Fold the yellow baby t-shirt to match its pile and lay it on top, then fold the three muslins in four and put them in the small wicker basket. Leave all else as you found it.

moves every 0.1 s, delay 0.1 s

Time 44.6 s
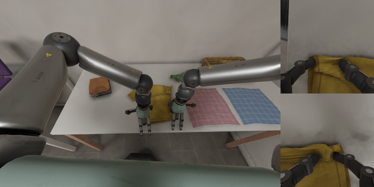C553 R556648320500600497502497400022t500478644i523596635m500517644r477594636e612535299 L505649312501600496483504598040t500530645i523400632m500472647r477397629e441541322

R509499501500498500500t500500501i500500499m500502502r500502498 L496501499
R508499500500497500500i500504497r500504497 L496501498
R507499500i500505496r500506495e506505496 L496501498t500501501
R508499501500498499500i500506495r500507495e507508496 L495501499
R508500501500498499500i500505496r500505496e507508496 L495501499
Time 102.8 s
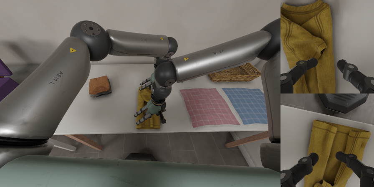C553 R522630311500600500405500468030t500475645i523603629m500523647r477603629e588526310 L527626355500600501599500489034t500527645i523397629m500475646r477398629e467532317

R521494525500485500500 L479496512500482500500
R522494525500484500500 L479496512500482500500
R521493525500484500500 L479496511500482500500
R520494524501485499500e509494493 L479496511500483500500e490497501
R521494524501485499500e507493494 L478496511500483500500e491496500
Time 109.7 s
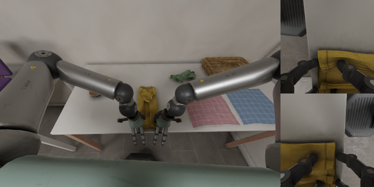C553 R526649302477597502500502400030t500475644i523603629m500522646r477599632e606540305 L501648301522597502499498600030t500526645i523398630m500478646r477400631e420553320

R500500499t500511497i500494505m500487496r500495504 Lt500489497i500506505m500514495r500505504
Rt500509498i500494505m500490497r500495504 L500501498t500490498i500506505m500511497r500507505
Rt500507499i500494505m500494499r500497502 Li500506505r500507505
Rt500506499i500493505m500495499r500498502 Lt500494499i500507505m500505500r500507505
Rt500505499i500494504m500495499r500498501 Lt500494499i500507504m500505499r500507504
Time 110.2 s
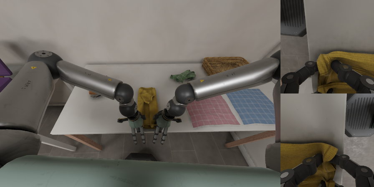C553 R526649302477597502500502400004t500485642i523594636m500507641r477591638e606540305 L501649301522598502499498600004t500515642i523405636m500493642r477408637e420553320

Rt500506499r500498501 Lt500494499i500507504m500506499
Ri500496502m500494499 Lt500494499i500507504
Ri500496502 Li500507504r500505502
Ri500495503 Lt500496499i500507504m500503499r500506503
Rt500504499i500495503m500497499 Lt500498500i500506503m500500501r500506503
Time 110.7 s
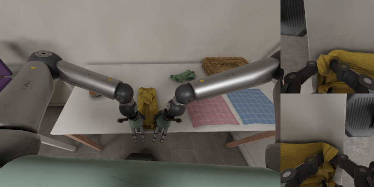C553 R526649302477597502500502400002t500487643i523586641m500507643r477584643e606540305 L501649301522598502499498600001t500513643i523416642m500494643r477416642e420553320

Rt500503500m500499501 Lt500499500i500502501m500499501r500502501
Rt500501500i500499500m500501501r500506496 Lt500500501i500497498m500497502r500497498
Rt500501500i500503498m500502501r500508495 Li500492496r500492496
Ri500506496m500502501r500510493 Li500490494m500497502r500490495
Rt500500501i500508495r500510493 Li500490494r500490494
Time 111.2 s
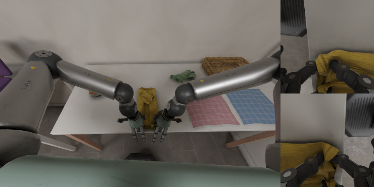C553 R526649302477597502500502400003t500487644i523582643m500508644r477586642e606540305 L501649301522598502499498600004t500513643i523417643m500491645r477417643e420553320

Ri500509495r500508494 Li500491494m500499500r500492495
Rt500504499i500506496m500495499 Lt500496499i500495497m500505498
R499499499t500507497i500499501m500490496r500502499 L499500498t500493497i500502501m500511495r500502501
Rt500509497i500497502m500488495r500498501 Lt500491497i500507504m500513495r500505503
R500498499i500494504r500496502 L500498499i500507504r500507504
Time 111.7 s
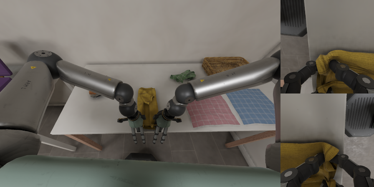C553 R526649302477597502500502400002t500488644i523591638m500508644r477594636e606540305 L501648301522598502499498600001t500511643i523408637m500493644r477408637e420553320

R500487501i500495503m500489495r500495503e500488498 L500487500499500500500i500507504r500507504
R500474503499500500500i500495503m500488495r500493504 L500474502t500492497i500506503m500511495r500507504
R499468505498500500500t500508497i500496502r500493504 L499468506498500500500i500506503r500507504
R499467509498500500500i500496502r500493504 L500467509t500492497i500505503r500507503
R500468513498500500500r500493504 L500468514498500500500
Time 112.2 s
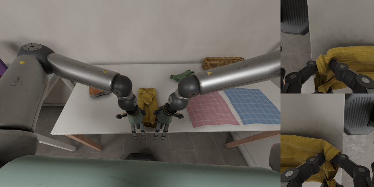C553 R526638304477597500500500400001t500489644i523584642m500508645r477585641e607533302 L501638303522598500499501600000t500511643i523418642m500493645r477418643e418547319

R500470517498500500500t500509496i500497501r500494503 L500470518498500500500i500504502e493478495
R500472521498500500500i500497501e499482493 L500472521498500500500m500512495r500501501
R499473523498500500500i500497501 L500473523498500500500t500492497
R499475526498500500500i500497501r500498501 L500475526498500500500
R500479528 L500478529t500491497
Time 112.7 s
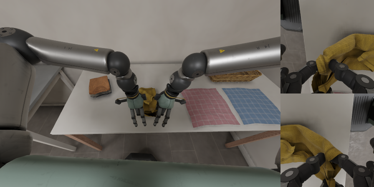C553 R526622315477597496500496400001t500489644i523579644m500508645r477579645e608522298 L501622314522597496499504600000t500511644i523422645m500493645r477422645e414536317

R500481530498500500500 L500481531499500500500
R499484530 L500485530498500500500m500513494
R500490519 L500490519t500491496
R500496506 L500496507
hold
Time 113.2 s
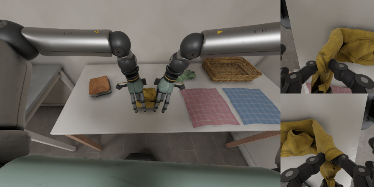C553 R527614328477597494500494400001t500489644i523578645m500508645r477577646e605519298 L502614328522597493500507600000t500510644i523422645m500492645r477422645e415531316

hold
hold
L499500499
R500500500
R500500499 L499500498
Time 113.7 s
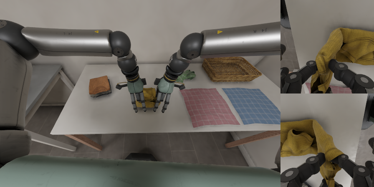C553 R526615328477597494500494400001t500489644i523578645m500508645r477577646e605519298 L501615328522597493500507600000t500510644i523422645m500492645r477422645e415531316

R500500499
R500500499
hold
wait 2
R500496514499500500500 L500496514499500500500
R500493529498500500500e484495508 L500493530
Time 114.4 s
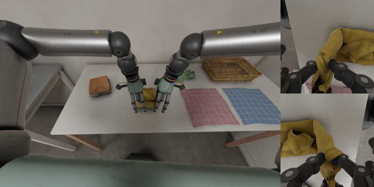C553 R527615329477597494500494400001t500489644i523578645m500508645r477577646e605519298 L501615328522597493500507600000t500510644i523422645m500492645r477422645e415532316

R500494535 L499495536498500500500
R499497535499500500500 L499498535498500500500
R500501533498500499500 L500501534499500500500
R500504531 L500504532499500500500
R500508530499501500500 L500508530499500500500
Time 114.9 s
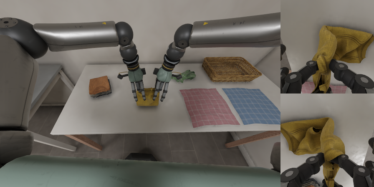C553 R527614346478597490500490401001t500489644i523578645m500508645r477577646e596518303 L501613346522597490500510599000t500510644i523422645m500492645r477422645e421531318

R500512529498501500500 L500511529499500500500e523503505
R500515527 L501515528499500500500
R500517525499500500500 L500517525499500500500
R499520521499500500500 L500521521498500500500
R499524518499500500500 L500523518
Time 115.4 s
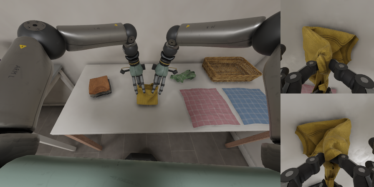C553 R527620362478597487500487401001t500489644i523578645m500508645r477577646e583524310 L501621362522597487500514599000t500510644i523422645m500492645r477422645e433534320

R500526515499500500500 L500525515499500500500
R500527511499500500500 L500526511499500500500
R500528507499500500500 L500529507499500500500
R500527504499501500500 L499528504499500500500
R500517501 L500517501
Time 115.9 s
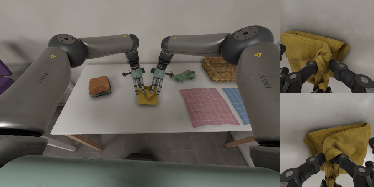C553 R527635370478596484500483401001t500489644i523578645m500508645r477577646e573535315 L502635370522596483500517599000t500510644i523422645m500492645r477422645e444543322

R500505499500500500500 L500504499
hold
hold
hold
hold
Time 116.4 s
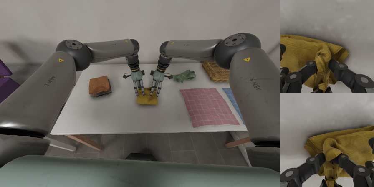C553 R527640371477596483500483402001t500489644i523578645m500508645r477577646e572539316 L502640371522596483500517598000t500510644i523422645m500492645r477422645e446546322

L500499498
hold
hold
L500499498
hold
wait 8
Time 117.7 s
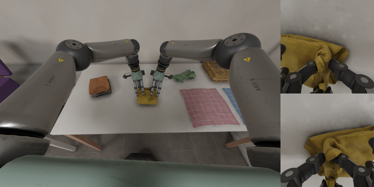C553 R527640371477596483500483402001t500489644i523578645m500508645r477577646e572539316 L502640371522596483500518598000t500510644i523422645m500492645r477422645e446546322

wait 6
R500500498501500500500 L500500498
R501502498502500500500 L500502498502500500500
R501501500503500500500t500503498i500506497m500494497r500507496 L501502499503500500500t500497498i500494497m500506497r500494497
R500500501503500500500t500492500i500517491m500507500r500517490 L500500501503499500500t500508500i500484491m500493500r500486492
R500499501503500500500t500485501i500520488m500516502r500517490 L499499501503500500500t500516501i500480488m500484501r500477485
R500500502503500500500t500484501i500516489m500518502r500514491 L499499501504500500500t500517501i500483489m500482502
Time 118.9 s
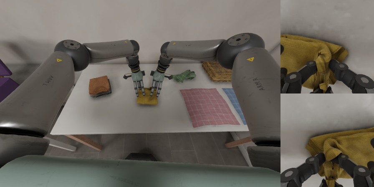C553 R527641371477597487500486401003t500488644i523584642m500509645r477584642e574539316 L502640371522596486500514599002t500511644i523416642m500492645r477417643e444546322

R500500502504500500500t500489501i500511491m500512501r500511491 L500499501504500500500t500512501i500488491m500487501r500488491
R500499501504500500500r500508493 L500500501503500500500t500506500m500494500
R500499501503500500500t500498500r500506495 L500500502503500500500t500502500r500498498
R500499502503500500500r500503498 L500500502503500500500
R500500502503500500500 L499500502504500500500
